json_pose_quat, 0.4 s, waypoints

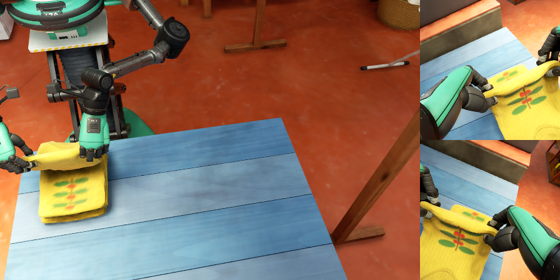R 584 -71 182, -12 34 -93, 99 -1 -13, 4, tips 17 40 123, 21 60 125, 4 59 125, -12 54 122, -28 55 109. L 587 73 183, -13 -32 -94, -99 2 13, 3, tips 15 -35 125, 20 -53 126, 5 -53 126, -13 -48 122, -28 -49 109. Base. Camera 1220 302 988, -60 12 -79, 19 98 1
{"right": {"position": [0.584, -0.071, 0.182], "rotation": [0.168, -0.706, -0.684, -0.076], "gripper": 0.004, "thumb": [0.017, 0.040, 0.123], "index": [0.021, 0.060, 0.125], "middle": [0.004, 0.059, 0.125], "ring": [-0.012, 0.054, 0.122], "little": [-0.028, 0.055, 0.109]}, "left": {"position": [0.587, 0.073, 0.183], "rotation": [0.164, 0.698, -0.693, 0.070], "gripper": 0.003, "thumb": [0.015, -0.035, 0.125], "index": [0.020, -0.053, 0.126], "middle": [0.005, -0.053, 0.126], "ring": [-0.013, -0.048, 0.122], "little": [-0.028, -0.049, 0.109]}, "base": [0.000, 0.000, 0.000]}

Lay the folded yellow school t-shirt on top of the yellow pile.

{"right": {"position": [0.640, -0.071, 0.127], "rotation": [0.214, -0.709, -0.672, -0.030], "gripper": 0.000, "thumb": [0.018, 0.056, 0.117], "index": [0.021, 0.049, 0.122], "middle": [0.004, 0.054, 0.123]}, "left": {"position": [0.642, 0.073, 0.128], "rotation": [0.206, 0.705, -0.678, 0.020], "gripper": 0.000, "thumb": [0.017, -0.060, 0.116], "index": [0.020, -0.040, 0.121], "middle": [0.005, -0.044, 0.122], "ring": [-0.013, -0.047, 0.122]}}
